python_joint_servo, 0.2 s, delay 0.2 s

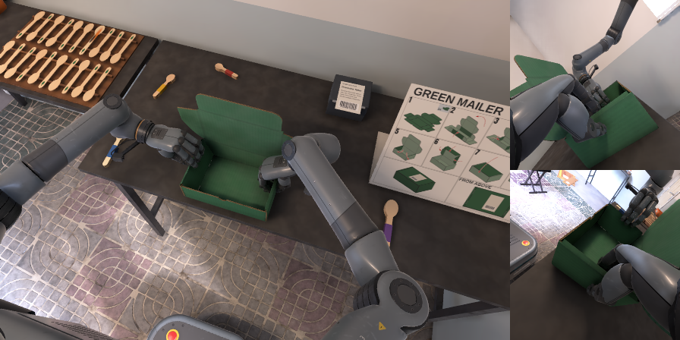R joints 57 46 -60 82 100 -67 -57, 601 -111 812, -5 -8 -100, -9 99 -7, 3, tips 16 36 122, 24 56 122, 6 55 123, -13 54 120. L joints 35 47 -32 76 136 -70 -89, 584 117 860, 2 -67 -74, 1 74 -67, 12, tips 15 -19 123, 23 -47 124, 6 -47 124, -13 -57 120. Torso joints 628. Base. Camera 209 -184 1659, 45 15 -88, 32 -95 0
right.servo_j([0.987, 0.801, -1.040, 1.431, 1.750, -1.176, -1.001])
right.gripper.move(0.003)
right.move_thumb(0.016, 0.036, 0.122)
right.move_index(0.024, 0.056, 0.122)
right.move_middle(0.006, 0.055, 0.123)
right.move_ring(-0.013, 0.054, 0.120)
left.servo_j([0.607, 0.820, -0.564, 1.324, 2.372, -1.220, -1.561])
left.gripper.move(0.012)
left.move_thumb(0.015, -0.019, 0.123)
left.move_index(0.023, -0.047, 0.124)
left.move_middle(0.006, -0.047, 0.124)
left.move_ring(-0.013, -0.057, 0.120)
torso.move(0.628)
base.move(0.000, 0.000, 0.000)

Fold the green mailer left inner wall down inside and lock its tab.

right.servo_j([0.986, 0.791, -1.043, 1.417, 1.751, -1.173, -1.008])
right.gripper.move(0.000)
right.move_thumb(0.021, 0.067, 0.107)
right.move_index(0.022, 0.038, 0.113)
right.move_middle(0.006, 0.050, 0.121)
right.move_ring(-0.013, 0.050, 0.118)
left.servo_j([0.613, 0.813, -0.564, 1.311, 2.372, -1.224, -1.565])
left.gripper.move(0.014)
left.move_thumb(0.016, -0.019, 0.123)
left.move_index(0.024, -0.050, 0.124)
left.move_middle(0.006, -0.050, 0.124)
left.move_ring(-0.013, -0.058, 0.120)
